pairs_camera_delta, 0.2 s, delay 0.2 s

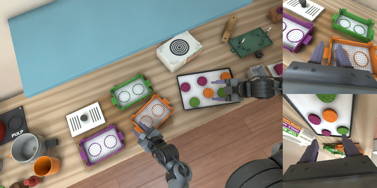R 342 -15 882, -51 2 86, 5 100 0, 65. L -13 158 870, -52 -32 79, 71 -68 19, 36. Base. Camera 959, -8 -34 -94

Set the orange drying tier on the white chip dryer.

R: position x=+3 y=-1 z=+14 rotation rx=+28.9 ry=-2.5 rz=-36.1 | L: position x=+0 y=+0 z=+0 | base forward=+0 left=+0 turn_left=+0.0
